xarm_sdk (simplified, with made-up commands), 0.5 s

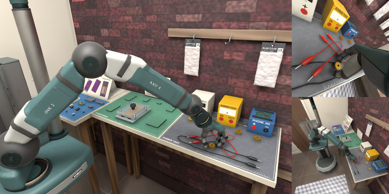R 481 516 18, 0 0 -100, 65 76 0, 40, tips 15 19 124, 24 74 126, 7 74 125. Base. Camera 643 -136 533, -54 73 -42, 81 58 -4
arm.set_servo_cartesian([480.6, 515.5, 18.2, -179.9, -0.1, 139.3])
arm.set_gripper_position(353)
arm.move_thumb(15.1, 19.2, 124.5)
arm.move_index(23.6, 74.4, 125.6)
arm.move_middle(6.6, 73.7, 125.2)
base.move(0.0, 0.0, 0.0)

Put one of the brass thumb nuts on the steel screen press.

arm.set_servo_cartesian([480.2, 515.5, 15.7, -179.9, -0.1, 139.3])
arm.set_gripper_position(140)
arm.move_thumb(15.1, 31.2, 124.5)
arm.move_index(23.6, 61.4, 125.6)
arm.move_middle(6.6, 61.7, 125.2)
base.move(0.1, 0.0, 0.0)
